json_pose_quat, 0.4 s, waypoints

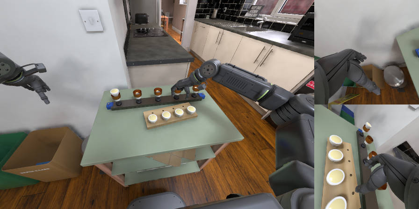R 552 -202 123, 2 0 -100, 57 82 1, 61, tips 13 2 105, 20 76 105, 5 76 105, -9 34 55, -18 33 49. L 527 380 222, 0 0 -100, -88 -48 0, 81, tips 13 10 103, 18 -89 104, 3 -90 105, -11 -90 102, -24 -88 86. Base. Head -9 44. Camera 134 -12 492, 70 -11 -70, -15 -99 0
{"right": {"position": [0.552, -0.202, 0.123], "rotation": [0.007, 0.298, 0.955, 0.003], "gripper": 0.061, "thumb": [0.013, 0.002, 0.105], "index": [0.020, 0.076, 0.105], "middle": [0.005, 0.076, 0.105], "ring": [-0.009, 0.034, 0.055], "little": [-0.018, 0.033, 0.049]}, "left": {"position": [0.527, 0.380, 0.222], "rotation": [0.000, 0.860, -0.511, 0.001], "gripper": 0.081, "thumb": [0.013, 0.010, 0.103], "index": [0.018, -0.089, 0.104], "middle": [0.003, -0.090, 0.105], "ring": [-0.011, -0.090, 0.102], "little": [-0.024, -0.088, 0.086]}, "base": [0.000, 0.000, 0.000], "head": [-0.152, 0.776]}

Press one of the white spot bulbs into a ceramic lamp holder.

{"right": {"position": [0.495, -0.190, 0.084], "rotation": [0.001, 0.297, 0.955, 0.003], "index": [0.020, 0.075, 0.105], "ring": [-0.009, 0.034, 0.056], "little": [-0.018, 0.033, 0.050]}, "base": [0.000, 0.000, -0.001], "head": [-0.154, 0.776]}
